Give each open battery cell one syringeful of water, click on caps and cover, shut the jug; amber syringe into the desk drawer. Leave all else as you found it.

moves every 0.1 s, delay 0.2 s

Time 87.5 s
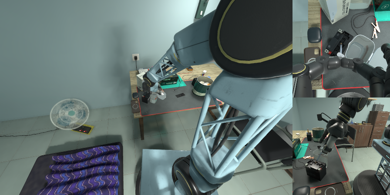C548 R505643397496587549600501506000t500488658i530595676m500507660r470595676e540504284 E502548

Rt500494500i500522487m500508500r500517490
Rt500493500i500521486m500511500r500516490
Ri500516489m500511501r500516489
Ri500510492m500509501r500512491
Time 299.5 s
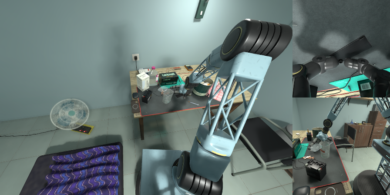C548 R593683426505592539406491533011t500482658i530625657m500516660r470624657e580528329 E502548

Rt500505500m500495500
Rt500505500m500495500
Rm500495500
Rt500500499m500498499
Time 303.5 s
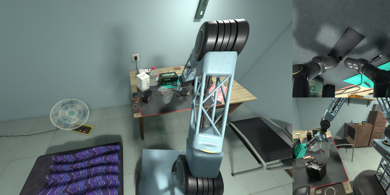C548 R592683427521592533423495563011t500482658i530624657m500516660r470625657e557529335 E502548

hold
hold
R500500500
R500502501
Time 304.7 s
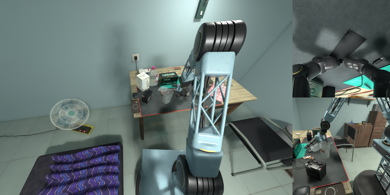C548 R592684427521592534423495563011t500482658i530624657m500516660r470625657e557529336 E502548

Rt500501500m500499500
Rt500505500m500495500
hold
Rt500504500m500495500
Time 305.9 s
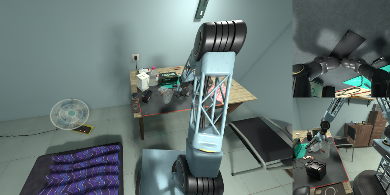C548 R592684427521592534423494563002t500485658i530620661m500510660r470618663e557529336 E502548

R501496500r500493504
R501497500i500496503r500496503
Ri500499501
Ri500501499
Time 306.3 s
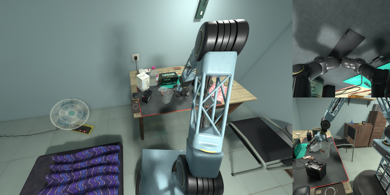C548 R592682427521592534423494563002t500485658i530615665m500510660r470609668e557528335 E502548

Ri500501499r500500499
Rr500501499
R499495500i500499501
R498484500i500498502
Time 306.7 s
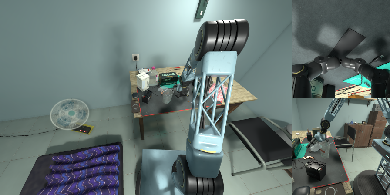C548 R592682427521592534423495563002t500485658i530615665m500510660r470609669e557528335 E502548

R496470499i500499501
R494458499i500502499
R489450498499499501500
R482445497498498501500
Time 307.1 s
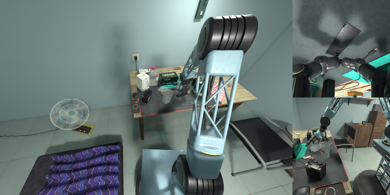C548 R591672427521592534423495563002t500485658i530615665m500510660r470610668e557523328 E502548

R475446495496495502500
R468452495492488505500
R465460495488482507500
R463468495484477509500
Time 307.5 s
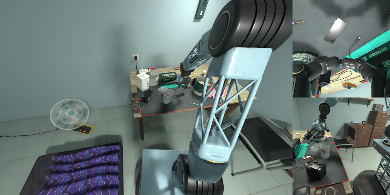C548 R581651425516594530418495557002t500485658i530615665m500510660r470610668e559514313 E502548

R460475495481473508500i500501499r500499501
R460483496479472507500
R461488497478472506500i500501499r500498501
R461492497477472504500
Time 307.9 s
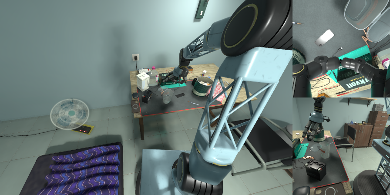C548 R566640422499600510403497526001t500486658i530613667m500510660r470610668e565515314 E502548

R462495496477472501500
R461498496478472499500
R460501496478472497500
R461503496478472494500
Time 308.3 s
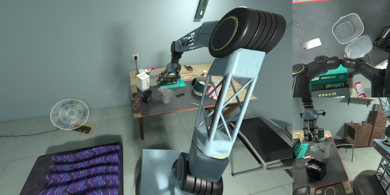C548 R550636420500598479401497487001t500486658i530612668m500510660r470608669e564524328 E502548

R461505496479472492500
R461507495480472490500
R461509494481472488500
R460511494482472486500
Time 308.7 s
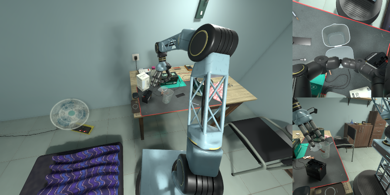C548 R536637417521588457413497451001t500486658i530612668m500510660r470608669e554536344 E502548

R461512494484472484500
R462514493486471483500
R462515492487471482500
R463517492489471481500
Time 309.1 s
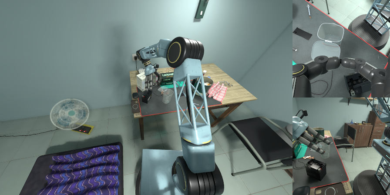C548 R521641415555570454438498422001t500486658i530612668m500510660r470608669e535548353 E502548

R464520492491472479500
R466523491493472479500
R468525491495473480500e446521493
R473526492497477483500e455521494
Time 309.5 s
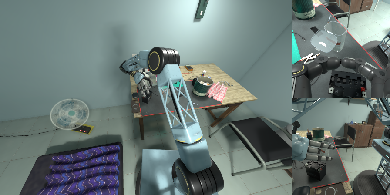C548 R508648412585545474472498404001t500486658i530612668m500510660r470608669e515557355 E502548

R478526494498483487500e472522501
R486525497499490493500e488521508
R492519498500496497500e498517510
R497510499r500501499e502510507
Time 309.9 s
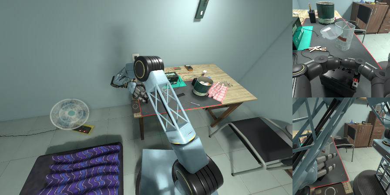C548 R499658410596528495495498400002t500486658i530612668m500510660r470608669e502566355 E502548

hold
hold
hold
hold
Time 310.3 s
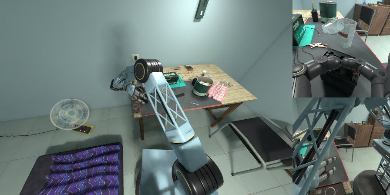C548 R498660410596528496496498400002t500486658i530612668m500510660r470609668e503569357 E502548

R499501500
R498501500i500505496r500501500
R497502500
R498501500
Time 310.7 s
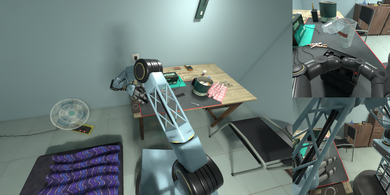C548 R498661410596528496496498400002t500486658i530612668m500510660r470609668e502569357 E502548

R498501500
R497501500
R497502499
R497502499
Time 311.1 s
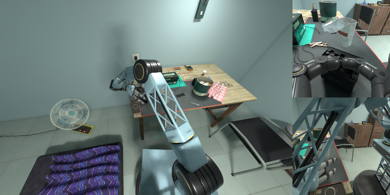C548 R497661410596528496496498400002t500486658i530612667m500510660r470610668e502570357 E502548

R498502500500499500500
R497501500
R497501500
R497501500e504505504
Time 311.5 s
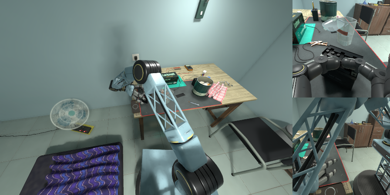C548 R496662410596528497497498400002t500486658i530612667m500510660r470610668e501570357 E502548

R498502500e505505505
R498502500
R498501500
hold
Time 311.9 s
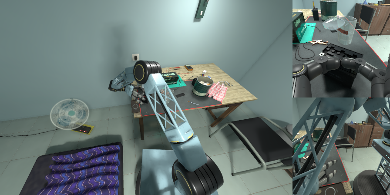C548 R494662410596528497497498400002t500486658i530612667m500510660r470610668e502572358 E502548

hold
hold
Ri500503498m500499499
Rt500501500i500501499m500499500
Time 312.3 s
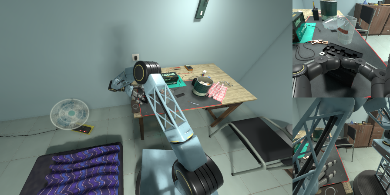C548 R494663410596528497497498400002t500486658i530612667m500510660r470610668e501572358 E502548

Rt500499500i500499500m500501500
Ri500499500
Rt500498500m500502500
Rt500498500i500505497m500502500
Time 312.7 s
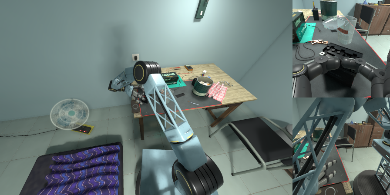C548 R494663410596528497497498400002t500485658i530608670m500511660r470610668e501572358 E502548

Rt500495500m500504500
Rm500503500
hold
Rt500501500
